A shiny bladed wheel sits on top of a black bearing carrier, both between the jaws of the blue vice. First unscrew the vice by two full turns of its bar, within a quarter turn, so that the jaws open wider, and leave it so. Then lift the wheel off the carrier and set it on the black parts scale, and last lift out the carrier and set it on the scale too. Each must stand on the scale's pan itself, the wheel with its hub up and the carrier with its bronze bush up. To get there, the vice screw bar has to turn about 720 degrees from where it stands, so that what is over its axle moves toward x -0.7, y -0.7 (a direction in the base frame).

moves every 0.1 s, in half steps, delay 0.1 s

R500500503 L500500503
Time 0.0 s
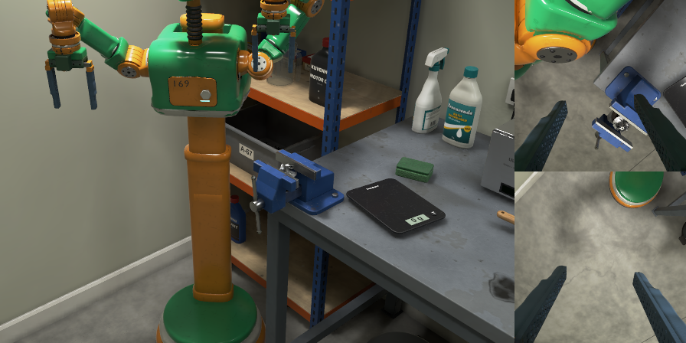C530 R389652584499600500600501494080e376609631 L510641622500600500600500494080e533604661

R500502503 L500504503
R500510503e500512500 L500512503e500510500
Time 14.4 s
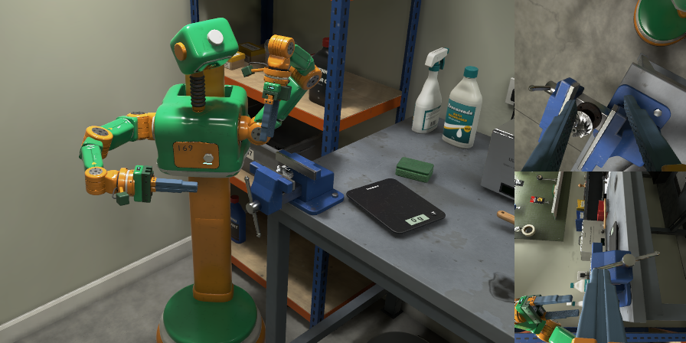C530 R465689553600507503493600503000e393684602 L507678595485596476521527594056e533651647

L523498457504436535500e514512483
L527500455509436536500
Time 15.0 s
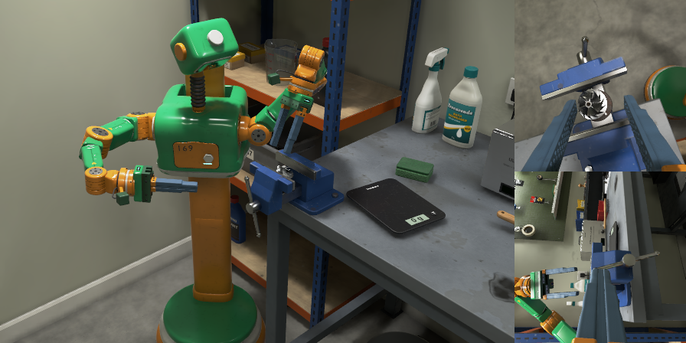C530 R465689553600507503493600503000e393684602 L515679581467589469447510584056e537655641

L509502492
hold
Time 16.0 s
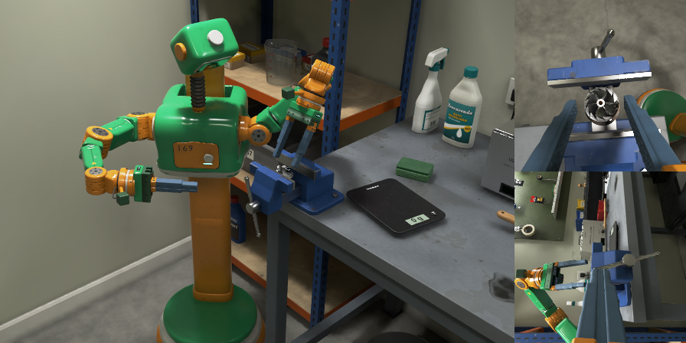C530 R465689553600507503493600503000e393684602 L518686577464587468434500575056e540658641

L493522499
hold
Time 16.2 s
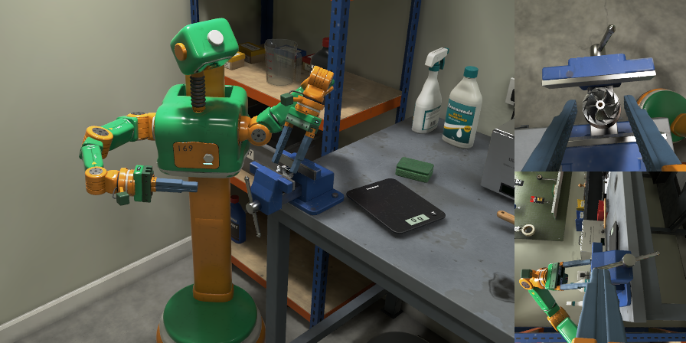C530 R465689553600507503493600503000e393684602 L517689576464587468434500575056e541659642

hold
hold
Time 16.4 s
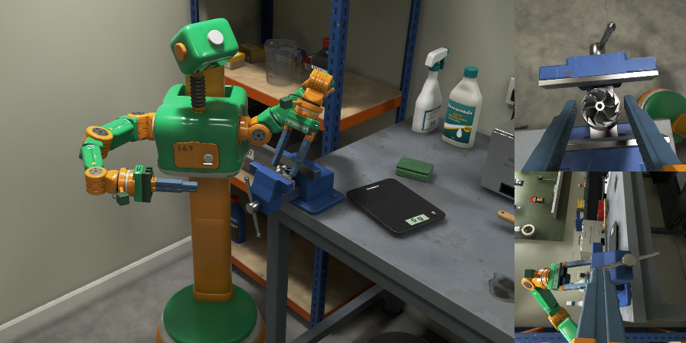C530 R465689553600507503493600503000e393684602 L517691576464587468434500575056e542660642

L500500503500500500496
hold
L499500502500500500496
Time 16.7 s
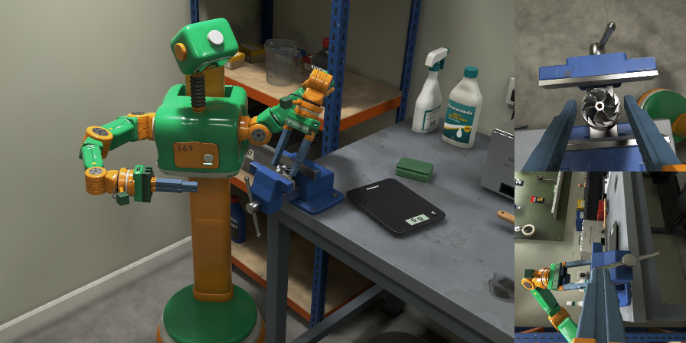C530 R465689553600507503493600503000e393684602 L517691576464587468434500575056e542660642

hold
L497498503
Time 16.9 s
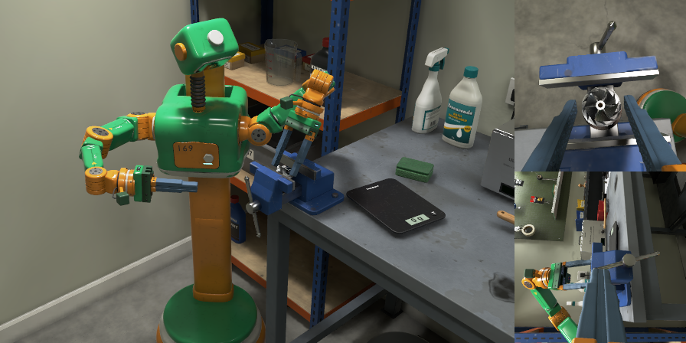C530 R465689553600507503493600503000e393684602 L517691576464587468434500575056e542660642

L497498503500500500496
hold
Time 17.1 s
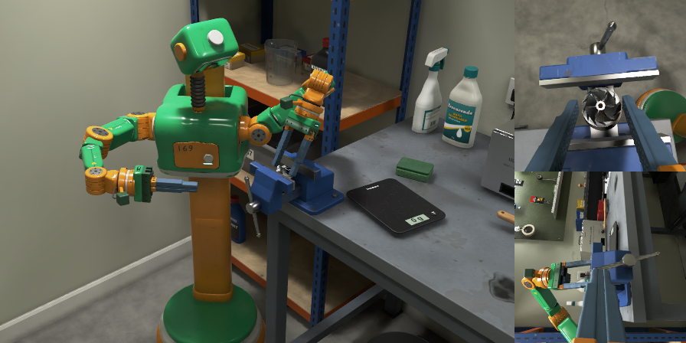C530 R465689553600507503493600503000e393684602 L517691576464587468434500575052e542660642

L497500503500500500496
hold
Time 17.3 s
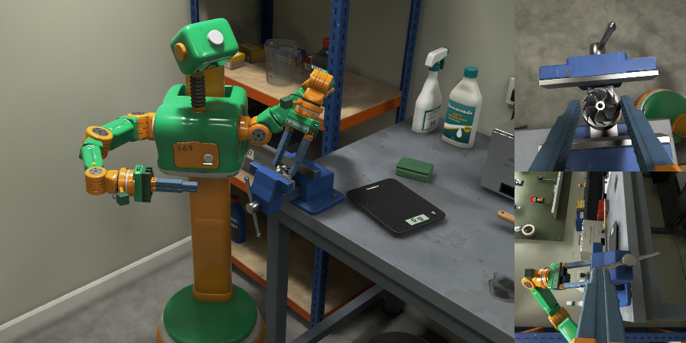C530 R465689553600507503493600503000e393684602 L517691576464587468434500575048e542660642

L499500502500500500496
hold
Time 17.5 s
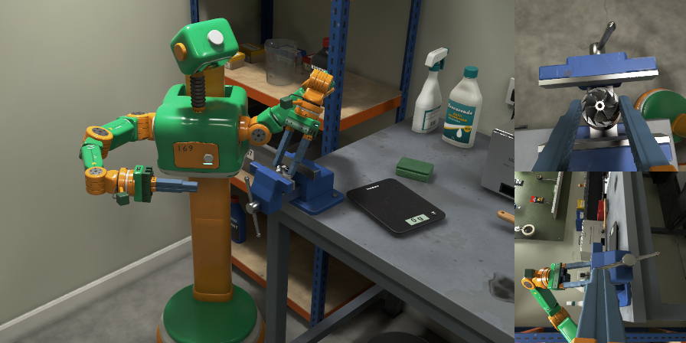C530 R465689553600507503493600503000e393684602 L517691576464587468434500575044e542660642

L497498503500500500496
hold
